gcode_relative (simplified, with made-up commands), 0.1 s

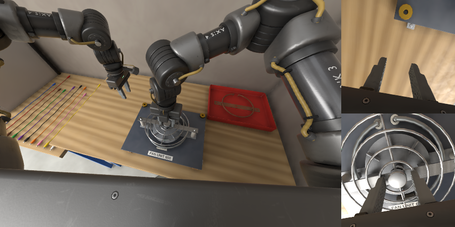R 374 33 150, 0 0 -100, -18 -98 0, 44. L 532 255 162, 1 0 -100, -98 18 -1, 40. Base. Head 3 55. Camera 122 4 583, 57 3 -82, 5 -100 0

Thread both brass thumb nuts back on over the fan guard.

T1 G91 G1 X1.4 Y-2.0 Z8.6 A-0.1 B0.1 C1.0 S43.8
T2 G91 G1 X-0.4 Y-6.9 Z-3.3
